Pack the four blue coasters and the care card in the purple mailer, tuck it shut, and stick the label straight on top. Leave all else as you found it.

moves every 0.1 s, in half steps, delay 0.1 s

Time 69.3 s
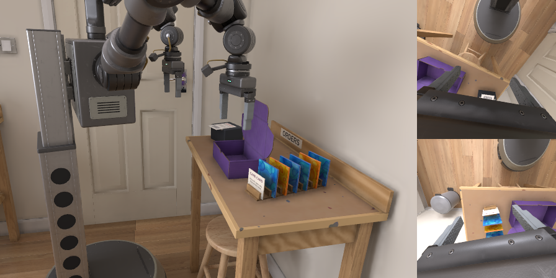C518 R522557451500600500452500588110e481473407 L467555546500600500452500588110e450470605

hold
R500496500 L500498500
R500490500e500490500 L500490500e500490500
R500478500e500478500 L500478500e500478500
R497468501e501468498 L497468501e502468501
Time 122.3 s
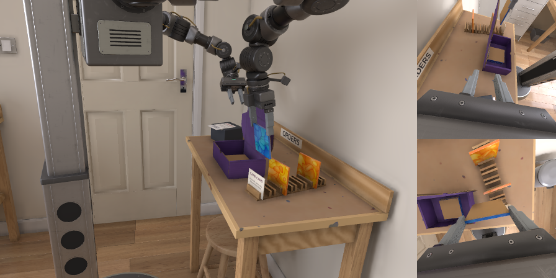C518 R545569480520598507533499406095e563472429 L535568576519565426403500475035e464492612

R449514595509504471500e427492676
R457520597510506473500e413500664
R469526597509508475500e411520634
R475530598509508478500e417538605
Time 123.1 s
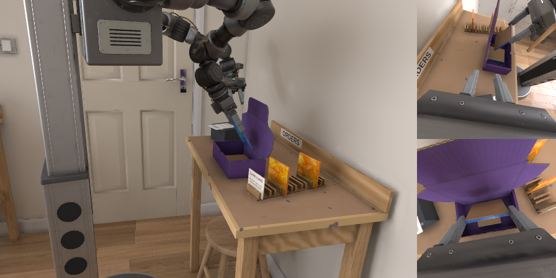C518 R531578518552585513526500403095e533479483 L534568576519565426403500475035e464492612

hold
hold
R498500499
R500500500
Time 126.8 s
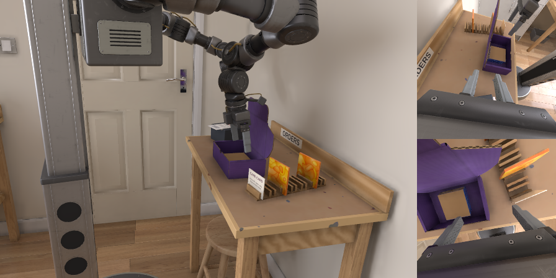C518 R534587488518598505527500404110e557488446 L535568576519565426403500475035e464492612

R535526405492480519500
R532530415492478519500
R524526438494482515500
R515516463497488510500
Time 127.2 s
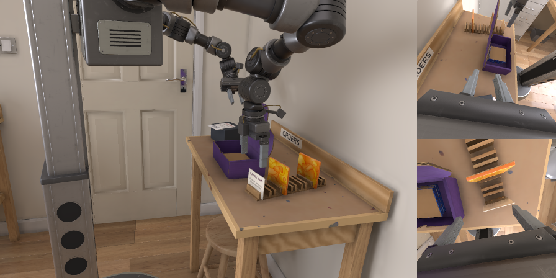C518 R541592467505600502540500408110e563490421 L535568576519565426403500475035e464492612

R507508483497494505500
hold
hold
hold
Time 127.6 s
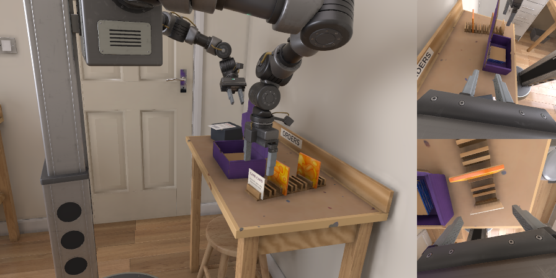C518 R543594462500600500545500411110e563490416 L535568576519565426403500475035e464492612

R501516498
R501530498500500500495
R500536500
R500534500
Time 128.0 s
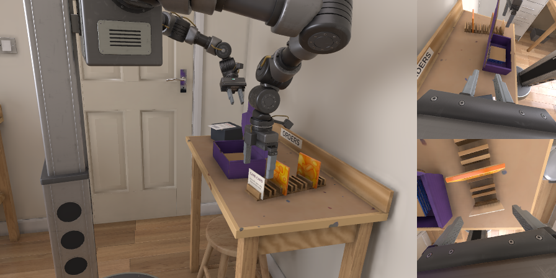C518 R543597462500600500545500411106e563493416 L535568576519565426403500475035e464492612

R498522499
hold
hold
R500500500500500500477
R500500500
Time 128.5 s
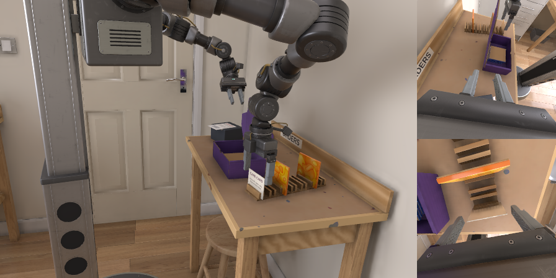C518 R543602462500600500545500411105e562496416 L535568576519565426403500475035e464492612

hold
hold
hold
hold
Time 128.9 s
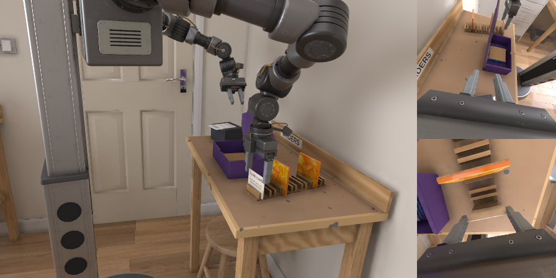C518 R543602462500600500545500411085e562496416 L535568576519565426403500475035e464492612

hold
hold
R500486500
R500468500
R499442506501502498500
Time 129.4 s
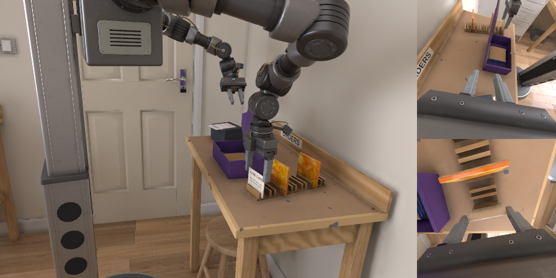C518 R543600462500600500545500411084e562496416 L535568576519565426403500475035e464492612

R496424516502502496500
R488434544505506487500
R479454573509510475500
R473472594511512470500
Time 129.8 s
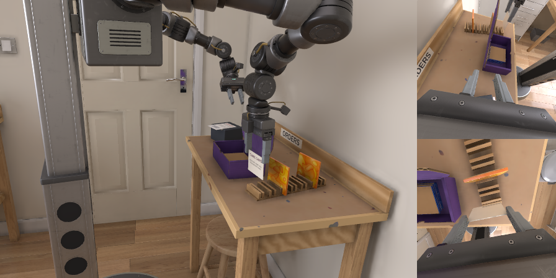C518 R542586469508600503542499409084e564487419 L535567575519565426403500475035e464492612

R472484599512512468500e468494641
R471492602511512467500e451484664
R472494603510512469500e431472672
R474498604511510472500e417480655
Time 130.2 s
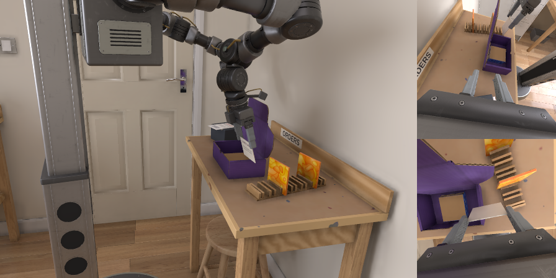C518 R536583490531595509533499406084e557485448 L535568576519565426403500475035e464492612

R477502603511510474500e414498628
R479506595509508478500
R481508587508506481500
R487506563505506487500
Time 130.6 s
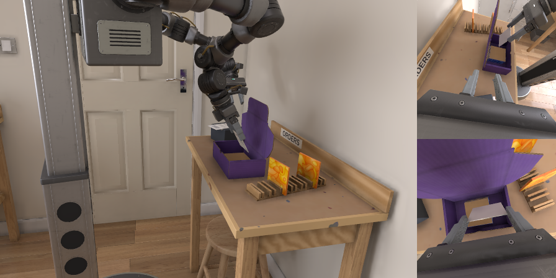C518 R531584512548587513527500404084e539484477 L534568576519565426403500475035e464492612

R491502538502504492500
R496500516
R500500504501500498500
hold
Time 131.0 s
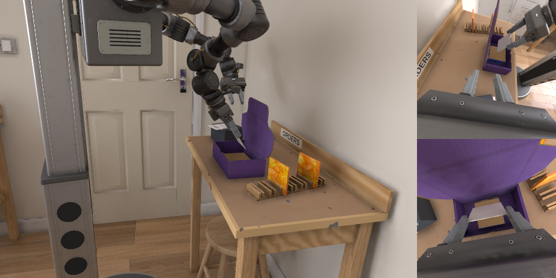C518 R529584519553584513524500403084e531487484 L534568576519565426403500475035e464492612

hold
R506514501
R510530503
R512548502
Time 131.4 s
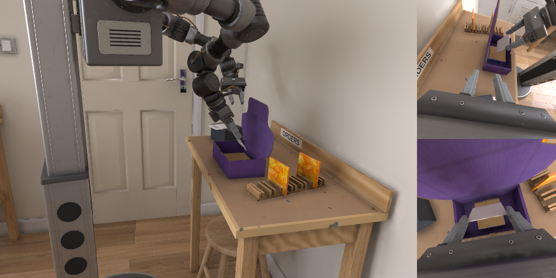C518 R530587519553584513524500403084e531488484 L534568576519565426403500475035e464492612

R511558501501498503500e508558477
R498550499500498509500e519558465
R487536495496500516500e521544464
R480526494494500520500e517526473
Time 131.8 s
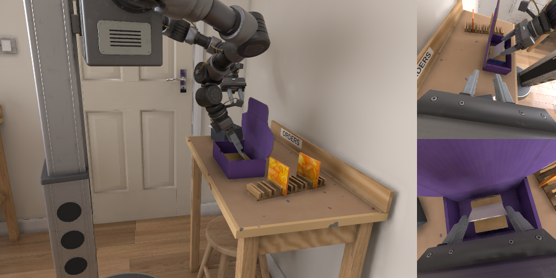C518 R531597520549586513525500403085e532498480 L535568576519565426403500475035e464492612

R480524494494500520500
R482524495496500520500
R484526496496500520500
R488526496496500520500e512522477
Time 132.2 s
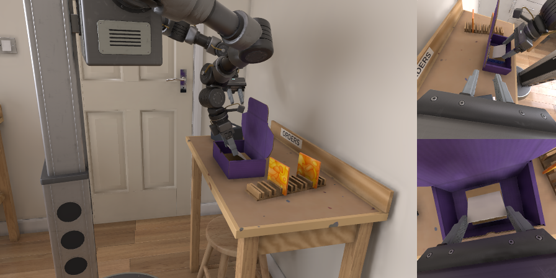C518 R527602518536593510525500403085e535503475 L534568576519565426403500475035e464492612

R490526497496500520500e511530472
R493522496495500518500e508526477
R495518497497500514511
hold
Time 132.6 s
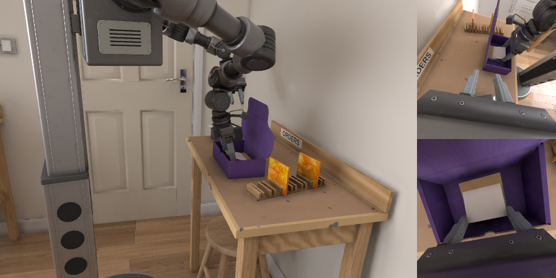C518 R525607518524597506525500403085e537507471 L535568576519565426403500475035e464492612

hold
R499500502
hold
R498500499
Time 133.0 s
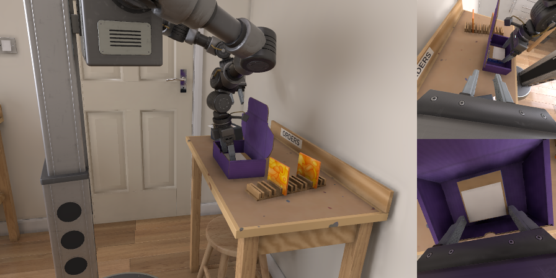C518 R525608518522597506525500403096e537508470 L535568576519565426403500475035e464492612

hold
hold
hold
R501486498
R501468498
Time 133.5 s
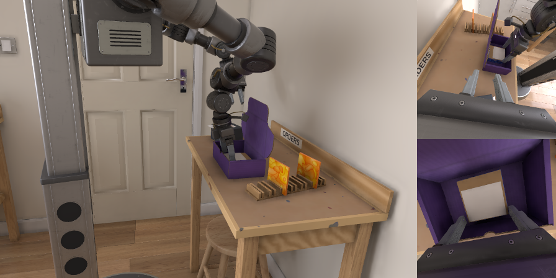C518 R525608518522597506525501403096e537509470 L535568576519565426403500475035e464492612

R503444499499498497500
R504424493503494495492
R515420476506482492500
R526426455509466491482
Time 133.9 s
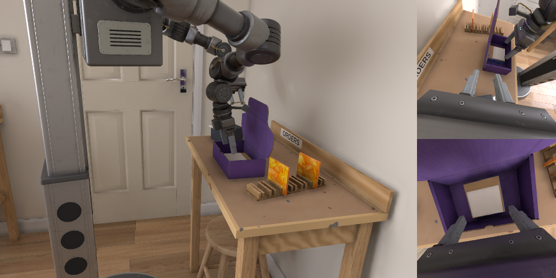C518 R525597517524597507527501404096e541502469 L535568576519565426403500475035e464492612

R534444441511456492500
R536460433513450493487
R537468431513448493500
R536468433513448493490e554472361
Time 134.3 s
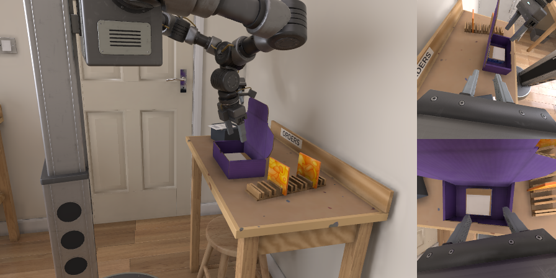C518 R531584506525594523555506416068e554492453 L535568576519565426403500475035e464492612

R533468434513448493500e544476345
R533466434513448493492e526488332 L498500499
R535470435513448493500 L502506492
R535472442513448493493 L507514483
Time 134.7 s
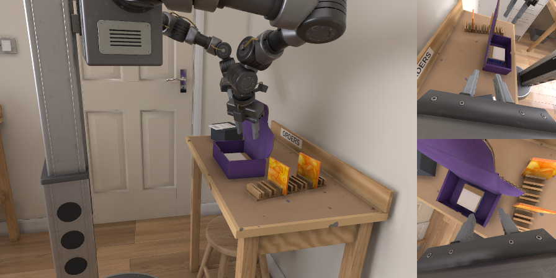C518 R539577492518590540582508444050e564487420 L534568576519565426403500475035e464492612

R539480457513448493500 L508520477
R540486476514446491496 L509522475498500499500
R545494497514446491500 L507526474
R545500508513448493500 L509528475
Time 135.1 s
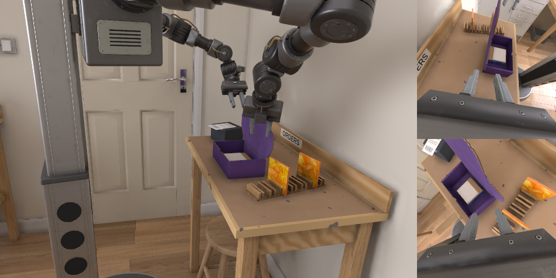C518 R547573482505585553598507480039e561486391 L536571571519564426403500475035e465495610

R545504513513452493500 L510526473
R541506513511456492496e503496511 L510524473
R529504509507468495500e505494516 L508520477
R518500505506480497500e503496511 L505516482
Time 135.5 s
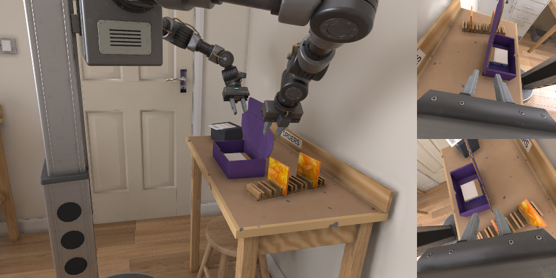C518 R556573484489580559599502516035e561486389 L538577565519564426403500475035e468499608

R508500502503490499500 L501510489
hold
hold
hold
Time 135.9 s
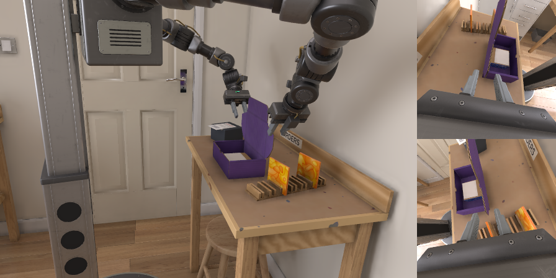C518 R559573485484579560597500526035e561485391 L539579563519564426403500475035e469501606

R496510507500502500500 L503506495
R493518512499502497494 L505512487500500500494
R493524517 L506518480
R496526520 L506520476
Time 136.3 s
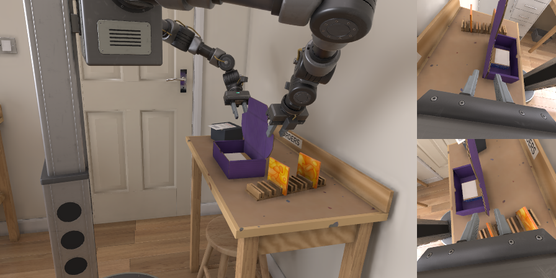C518 R558575486485579560597500525035e561487392 L539581561519564426403500475035e470502605

R497524519500502500494 L505520478500500500494
R494518515 L505514482
R496510507500500500497 L501508489501500498497
hold
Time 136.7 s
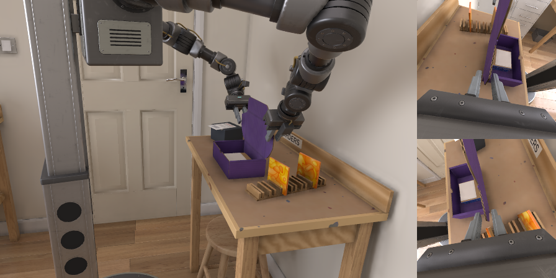C518 R558580490486579559597499524023e562491396 L541585557519564426403500476023e471505603

hold
R500498500500500500494 L499500502500500500494
hold
R500500500500500500495 L500500500500500500496
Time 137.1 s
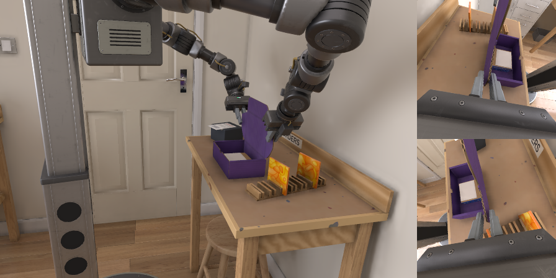C518 R557580490486579559597499524014e562491397 L540585557519564426403501475014e471505603

hold
R498500499500500500497 L500498500500500500497
hold
R500500500500502500497 L500500500500498500497
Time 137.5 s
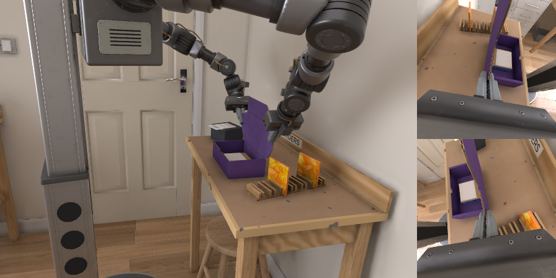C518 R557581490486579559597499524003e562491397 L540585557519564426403501476003e471505603

R498500499500508500500 L498500499500492500500
R494500499500516500500 L496500498500484500500
R489500499500526500504 L493500496500474500504
R488500498500532500500 L488500496498466499500
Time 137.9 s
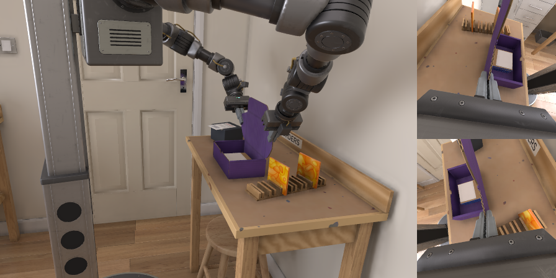C518 R557581490489579560598499518002e561492395 L540585556523564427405500470002e467506605

R487500500502536501500 L489500494498462499500
R486500501502540501500 L489500494498460499500
R487500502501540503500 L489498494497460501500
R486500504499540502500 L489498494497460501500
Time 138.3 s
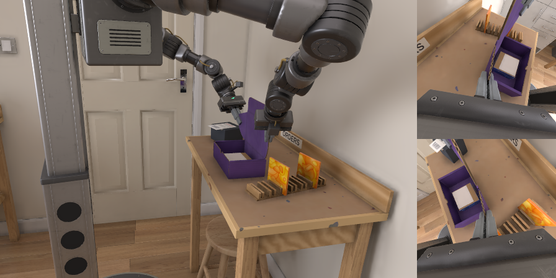C518 R554581490506579561600499492002e560496392 L538585555542565436416501446002e453512611

R486500504500540500500e500516521 L492498494498462499500
R485500503500538500500e501514528 L491500491498462499500
R486500504500538500500e504512536 L491500491498460499500
R487500507500538500500e502514547 L491498491500460500500
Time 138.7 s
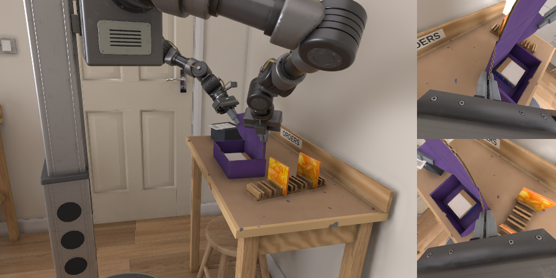C518 R551580491523579557593499463002e560499396 L536585554559564451435501424002e442517612

R487500507499538502500 L494500490500462500500
R487502507499540502500 L496500491500462500500
R488502510499540502500 L497500489500462500500
R488502510500536500500 L497500489498462499500
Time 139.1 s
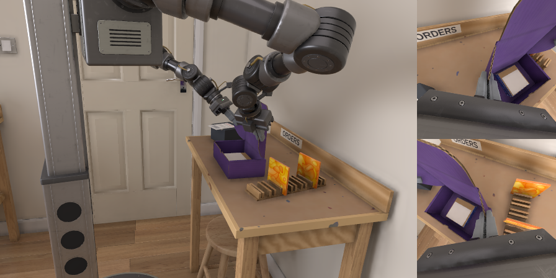C518 R549580492538579548578500438002e560502408 L535585552571564470461501408002e437522610

R491502509500528500500 L497500489498462499500
R494500506500520500518 L498498490500462500500
R498500504500510500500 L499498488500462500500
L500498487500462500500
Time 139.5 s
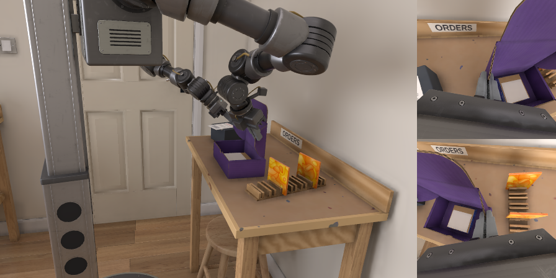C518 R547580494548579538563500422002e558505425 L534585550576564492489500401002e436531605

L501500485500462500500
L502500483500464500500
L500500487500470500500
L499500488500478500500
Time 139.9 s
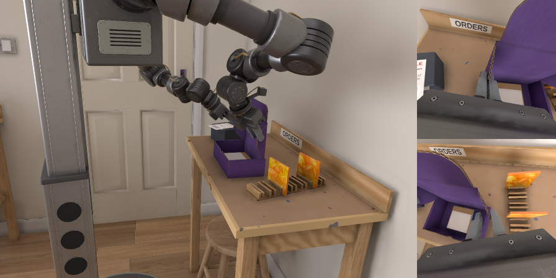C518 R547581494548579538562500421021e558505427 L534585547575564514518501402002e440541594

R494500508500492500500
R487500516500484500508 L500498496500498500500
R483500518500474500500
R482500517500466500513
